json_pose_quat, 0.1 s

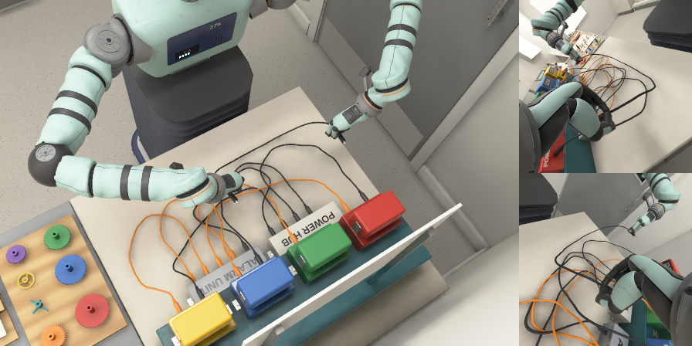R 476 -117 137, 0 0 -100, -2 100 0, 0, tips 14 33 90, 16 44 92, 5 38 53. L 465 202 136, 0 -1 -100, -3 100 -1, 0, tips 14 -32 90, 16 -44 92, 5 -38 53. Base. Camera 872 -368 1290, -32 27 -91, 50 86 8
{"right": {"position": [0.476, -0.117, 0.137], "rotation": [0.000, -0.012, 1.000, -0.001], "gripper": 0.000, "thumb": [0.014, 0.033, 0.090], "index": [0.016, 0.044, 0.092], "middle": [0.005, 0.038, 0.053]}, "left": {"position": [0.465, 0.202, 0.136], "rotation": [0.000, 0.013, -1.000, 0.003], "gripper": 0.000, "thumb": [0.014, -0.032, 0.090], "index": [0.016, -0.044, 0.092], "middle": [0.005, -0.038, 0.053]}, "base": [0.000, 0.000, 0.000]}

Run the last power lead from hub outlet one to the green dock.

{"right": {"position": [0.475, -0.117, 0.137], "rotation": [0.001, -0.012, 1.000, 0.000], "thumb": [0.018, 0.054, 0.075], "index": [0.021, 0.024, 0.075]}, "left": {"position": [0.465, 0.202, 0.137], "gripper": 0.001, "thumb": [0.019, -0.053, 0.076], "index": [0.021, -0.024, 0.075]}, "base": [0.019, 0.015, 0.000]}
